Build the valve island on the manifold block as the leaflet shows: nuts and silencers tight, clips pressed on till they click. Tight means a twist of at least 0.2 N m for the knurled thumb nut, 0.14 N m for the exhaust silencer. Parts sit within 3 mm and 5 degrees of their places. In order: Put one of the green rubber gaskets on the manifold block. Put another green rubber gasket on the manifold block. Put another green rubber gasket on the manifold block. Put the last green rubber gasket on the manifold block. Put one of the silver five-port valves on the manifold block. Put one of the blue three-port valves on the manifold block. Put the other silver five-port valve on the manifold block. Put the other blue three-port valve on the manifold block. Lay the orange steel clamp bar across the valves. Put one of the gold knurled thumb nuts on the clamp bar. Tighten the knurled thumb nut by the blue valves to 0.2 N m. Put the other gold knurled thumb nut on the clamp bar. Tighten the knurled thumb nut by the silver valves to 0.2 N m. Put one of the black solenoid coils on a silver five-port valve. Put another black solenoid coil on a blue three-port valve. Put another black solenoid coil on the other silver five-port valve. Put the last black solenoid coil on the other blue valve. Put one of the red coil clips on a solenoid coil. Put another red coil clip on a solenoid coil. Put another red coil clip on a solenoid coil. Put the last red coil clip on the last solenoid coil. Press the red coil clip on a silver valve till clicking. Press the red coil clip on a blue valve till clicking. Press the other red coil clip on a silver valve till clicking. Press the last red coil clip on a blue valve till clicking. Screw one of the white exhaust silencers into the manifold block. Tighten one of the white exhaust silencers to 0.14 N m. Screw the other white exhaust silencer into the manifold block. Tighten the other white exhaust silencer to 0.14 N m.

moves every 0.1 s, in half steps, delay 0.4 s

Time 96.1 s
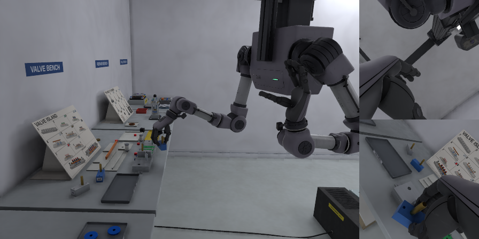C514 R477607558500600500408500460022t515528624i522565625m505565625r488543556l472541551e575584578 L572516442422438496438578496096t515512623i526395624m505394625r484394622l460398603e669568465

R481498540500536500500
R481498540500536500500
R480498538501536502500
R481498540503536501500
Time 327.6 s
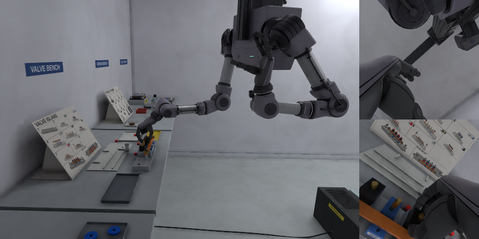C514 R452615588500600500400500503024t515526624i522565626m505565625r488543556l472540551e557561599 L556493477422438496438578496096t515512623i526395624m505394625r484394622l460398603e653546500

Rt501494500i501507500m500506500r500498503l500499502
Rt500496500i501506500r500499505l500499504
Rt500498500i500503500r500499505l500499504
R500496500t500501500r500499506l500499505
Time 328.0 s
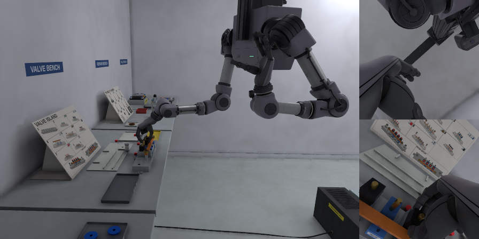C514 R452615588500600500400500503028t515524624i522567626m505567626r488543556l472540551e557561599 L556493477422438496438578496096t515512623i526395624m505394625r484394622l460398603e653546500

R500474500l500499504
R500450504500502500500r500499504l500499504
R501448531
R505460563502504499500
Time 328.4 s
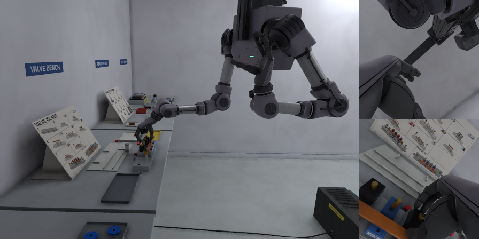C514 R452614588500600500400500503038t515520624i523573626m505573626r488542561l473539555e557561599 L556493477422438496438578496096t515512623i526395624m505394625r484394622l460398603e653546500

R508478589502506499500
R509494603500506500500
R508500610500506500500
R509500607499508498500
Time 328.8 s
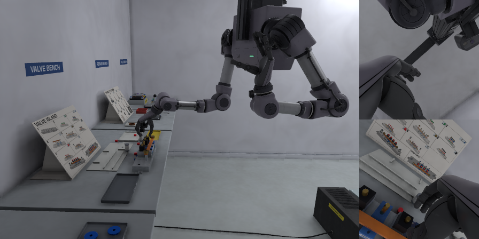C514 R452605592499600500400499505036t515521624i523572626m505573626r489541565l473537559e557561600 L556493477422438496438578496096t515512623i526395624m505394625r484394622l460398603e653546500

R509500603499508498500
R509500607500506500500
R509500607500506500500
R509500607500506500500
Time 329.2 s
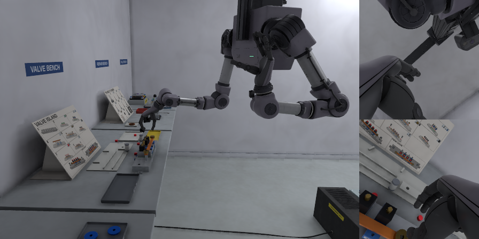C514 R454604615500600500400500510036t515521624i523572626m505573626r489541565l473537559e559561620 L556493477422438496438578496096t515512623i526395624m505394625r484394622l460398603e653546500

R507500608500508500500
R508500605500508500500
R508500605500506500500
R509500607500506500500
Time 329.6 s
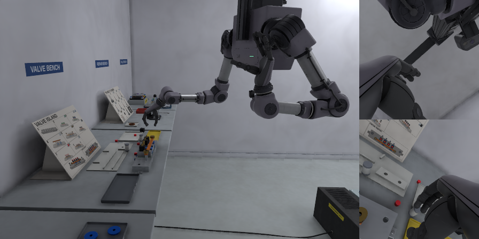C514 R456604639501600500401501515036t515521624i523572626m505573626r489541565l473537559e561556643 L556493477422438496438578496096t515512623i526395624m505394625r484394622l460398603e653546500

R509500607500508500500
R509504603500508500500
R507514574
R504524544501502502500
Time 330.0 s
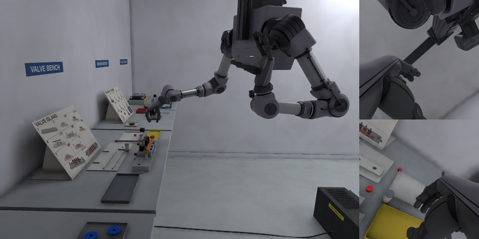C514 R457604662501600499402501520036t515521624i523572626m505573626r489541565l473537559e562544663 L556493477422438496438578496096t515512623i526395624m505394625r484394622l460398603e653546500

R502520520
hold
R500500500502500499500
hold
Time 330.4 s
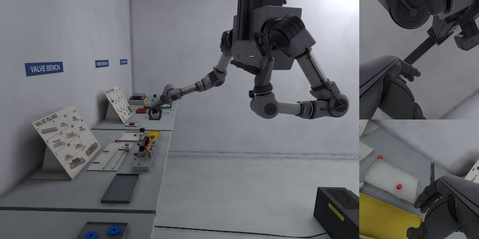C514 R458606681501600499403501524036t515521624i523572626m505573626r489541565l473537559e561534674 L556493477422438496438578496096t515512623i526395624m505394625r484394622l460398603e653546500

hold
R500500500
hold
B503497500
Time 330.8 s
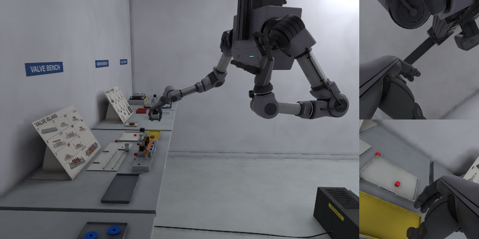C514 R459607683501600500403501524036t515521624i523572626m505573626r489541565l473537559e561535673 L556493477422438496438578496096t515512623i526395624m505394625r484394622l460398603e653546500

B510488500
B520476500
B529466500
B533461500
B533461500
B528466500
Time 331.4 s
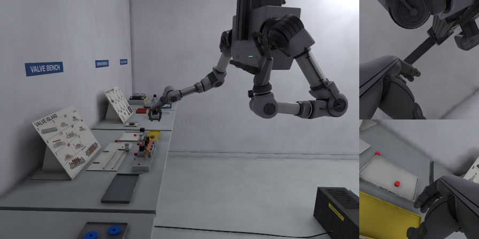C514 R457608684501600500403501524036t515521624i523572626m505573626r489541565l473537559e558535675 L554493478422438496438578496096t515512623i526395624m505394625r484394622l460398603e651546502

B520476500
B510488500
hold
hold
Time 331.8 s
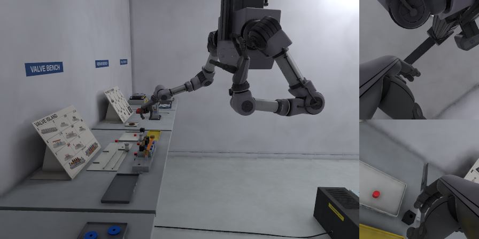C514 R439607696500600500403500524036t515521624i523572626m505573626r489541565l473537559e541535687 L536493490422438496438578496096t515512623i526395624m505394625r484394622l460398603e633546514

hold
hold
hold
hold
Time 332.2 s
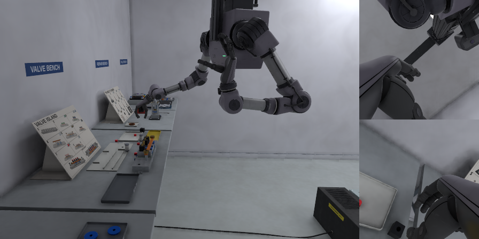C514 R431607701501600500403501524036t515521624i523572626m505573626r489541565l473537559e534535692 L529493495422438496438578497096t515512623i526395624m505394625r484394622l460398603e626546519

R500526500t500498500i500502500m500502500
R498550501
R497564499
R496566502501498502500
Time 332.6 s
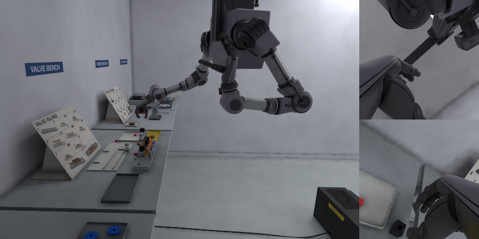C514 R432607701501600500403501524036t515521624i523572626m505573626r489541565l473537559e534535691 L529493495422438496438578496096t515512623i526395624m505394625r484394622l460398603e626546518

R499562503
R502552499
R500538500
R500526500
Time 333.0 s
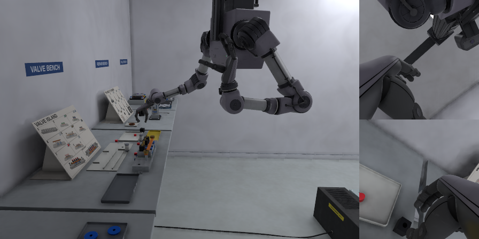C514 R432617701501600499403501524040t515520624i523574626m505575626r489541565l473537559e531541685 L529493495422438496438578496096t515512623i526395624m505394625r484394622l460398603e626546519

R500514500
hold
hold
hold
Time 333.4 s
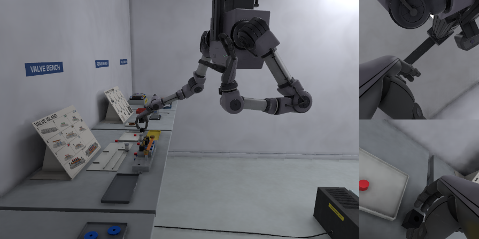C514 R432628701500600500403500523040t515520624i523574626m505575626r489541565l473537559e527546677 L529493495422438496438578496096t515512623i526395624m505394625r484394622l460398603e626546519

hold
hold
R503500501
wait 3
Rt500502500i500497500m500497500
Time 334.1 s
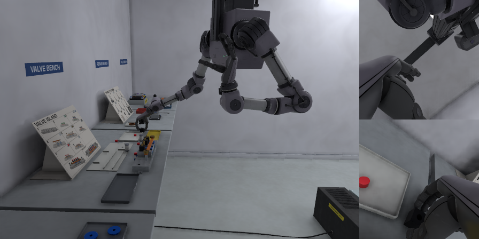C514 R432630701500600500403500523040t515520624i523574626m505575626r489541565l473537559e526547676 L529493495422438496438578496096t515512623i526395624m505394625r484394622l460398603e626546518

Rt500506500i499494500m500494500
hold
Rt500505500i499494500m500494500
Rt500504500i499494500m500494500
Rt500504500i499494500m500494500
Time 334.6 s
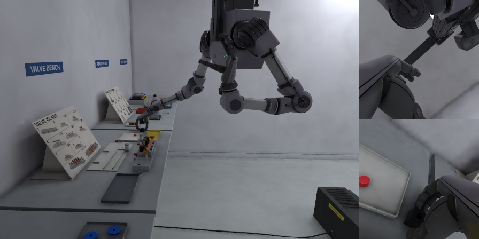C514 R432630701500600500403500523039t515520624i523574626m505574626r489541565l473537559e526547676 L529493495422438496438578496096t515512623i526395624m505394625r484394622l460398603e626546518

Rt500501499i500498499m500499499
R500500500t501509498i500496499m500496498r500500499l500500499
Rt502518495i499492497m500493496r500500497l500500497
Rt502523493i499489497m500490496
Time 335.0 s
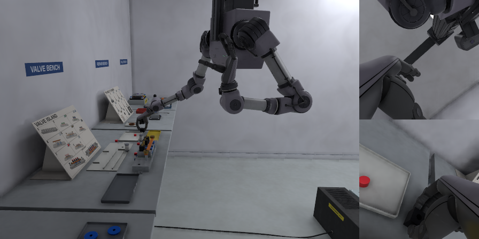C514 R432630701500600500403500523026t515526624i522567626m505567626r489541565l473537559e526547676 L529493495422438496438578496096t515512623i526395624m505394625r484394622l460398603e626546518

Rt502521493r500500497
Rt502521494i499488497r500500497l500500498
Rl500500498
Ri499488496m500490496r500500497l500500498
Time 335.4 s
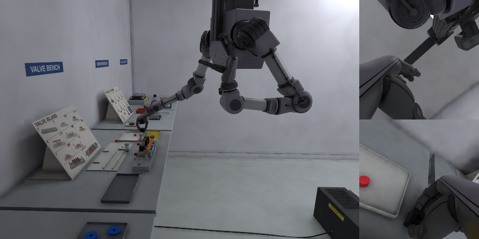C514 R432630701500600500403500523024t515527624i522565626m505565625r489541564l473537558e526547676 L529493495422438496438578496096t515512623i526395624m505394625r484394622l460398603e626546518

Rr500501497l500501498
R500498500
R500486500r500501498l500501498
R501470497
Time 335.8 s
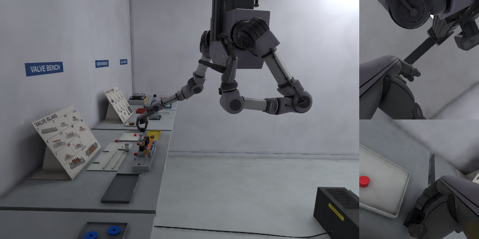C514 R432630701500600500403500523023t515527624i522565626m505565625r489541561l473537555e526547676 L529493495422438496438578496096t515512623i526395624m505394625r484394622l460398603e626546518

R498454480500496500500
R497446458500494500500r500501499l500501499
R496446434500490500500
R494452419499488498500
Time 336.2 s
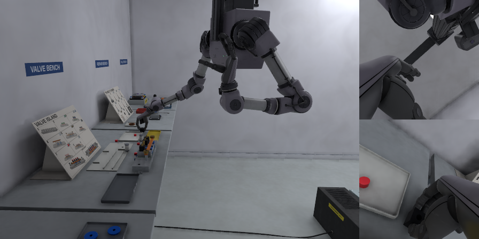C514 R432629701500600500403500524023t515527624i522565625m505565625r488542557l473538553e527546677 L529493495422438496438578496096t515512623i526395624m505394625r484394622l460398603e626546518

R494454410499486498500
R492456411498486501500
R493454413498486501500
R494454414499486498500
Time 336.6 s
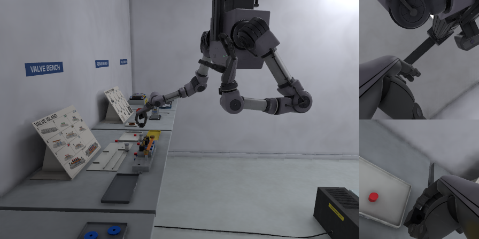C514 R431618693500600501402500519023t515527624i522565625m505565625r488543556l472539552e533544681 L529493495422438496438578496096t515512623i526395624m505394625r484394622l460398603e626546518

R494462430499490498500
R496474447498492501500
R499486473
hold
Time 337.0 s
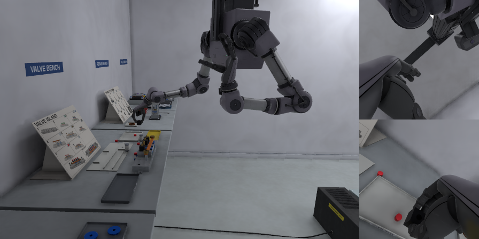C514 R430608673499600500400499509023t515527624i522565625m505565625r488543556l472540552e535547678 L529493495422438496438578496096t515512623i526395624m505394625r484394622l460398603e626546519

R498498501
hold
hold
R500500500
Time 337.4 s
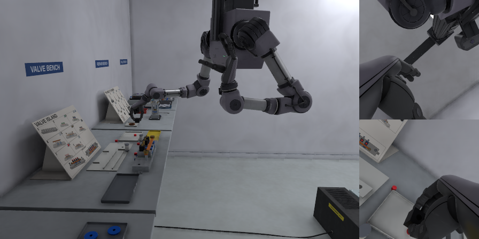C514 R430602661499600500400499503023t515527624i522565625m505565625r488543556l472540552e535550673 L529493495422438496438578496096t515512623i526395624m505394625r484394622l460398603e626546519

hold
R499502498
hold
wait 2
B499504500
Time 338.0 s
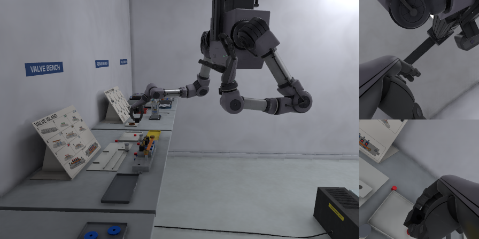C514 R430601661499600500400499503023t515527624i522565625m505565625r488543556l472540552e535550673 L529493495422438496438578496096t515512623i526395624m505394625r484394622l460398603e626546518

B496513500
B493526500
B490539500
B488549500
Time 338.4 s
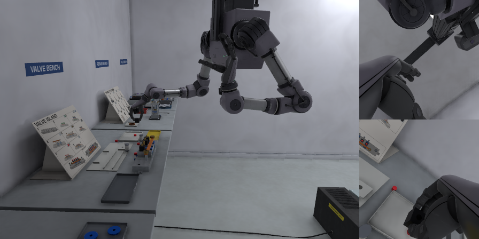C514 R429602661499600500400499503023t515527624i522565625m505565625r488543556l472540552e535550673 L529493495422438496438578496096t515512623i526395624m505394625r484394622l460398603e626546518

B486555500
B486557500
R500498500502500499500 B486557500
R501500497 B487551501
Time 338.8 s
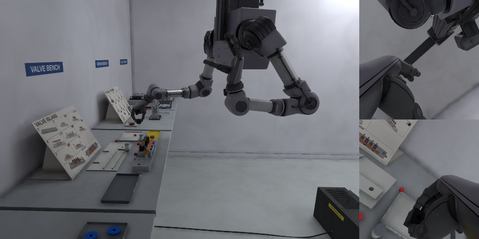C514 R435602652500600500400500503023t515527624i522565625m505565625r488543556l472540552e540550663 L535493486422438496438578497096t515512623i526395624m505394625r484394622l460398603e631546509

B489542501
B492531500
Rt502522493m500491497l500501499 B496518500
hold
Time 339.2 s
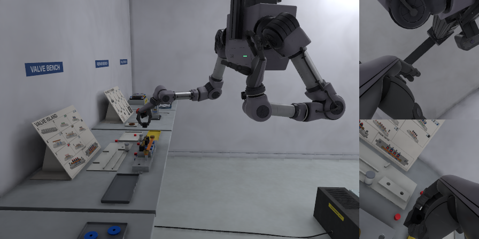C514 R448602629500600500400500503023t515527624i522565625m505565625r488543556l472540552e553551641 L547493463422438496438578496096t515512623i526395624m505394625r484394622l460398603e644546487

hold
hold
hold
hold
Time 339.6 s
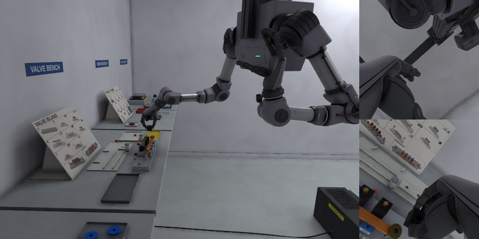C514 R455602615500600500400500503023t515527624i522565625m505565625r488543556l472540551e560551627 L555493450422438496438578496096t515512623i526395624m505394625r484394622l460398603e652546474

hold
R499484482
R497474461
R495480432
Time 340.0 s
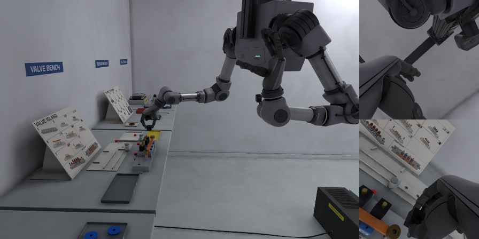C514 R455602616500600500400500503023t514527624i522565625m505565625r488543556l472540551e560551628 L555493450422438496438578496096t515512623i526395624m505394625r484394622l460398603e652546474

R495494412
R494500403
R493500404
R493500404
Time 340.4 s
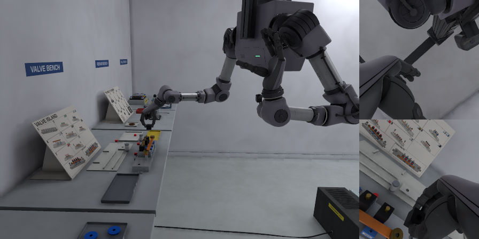C514 R455599612500600500400500503023t514527624i522565625m505565625r488543556l472540551e560552625 L555493450422438496438578496096t515512623i526395624m505394625r484394622l460398603e652546474

R494502405
R496514431
R497524461
R499518485
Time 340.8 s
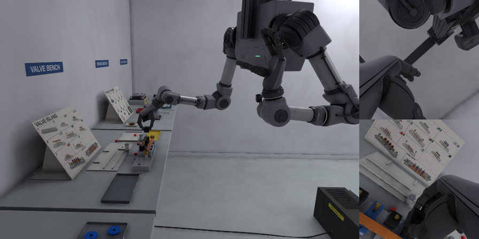C514 R454598592500600500400500503023t514527624i522565625m505565625r488543556l472540551e558560603 L555493450422438496438578496096t515512623i526395624m505394625r484394622l460398603e652546474

hold
hold
hold
Rt504521493
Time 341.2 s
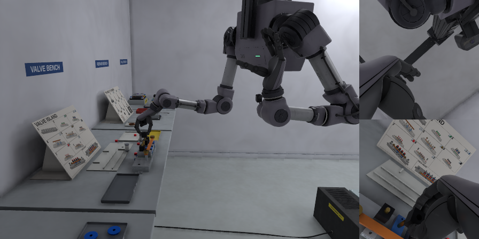C514 R453601577500600501400500503023t514527624i522565625m505565625r488543556l472540551e557562586 L555493450422438496438578496096t515512623i526395624m505394625r484394622l460398603e652546474

hold
R497500504
hold
hold
hold
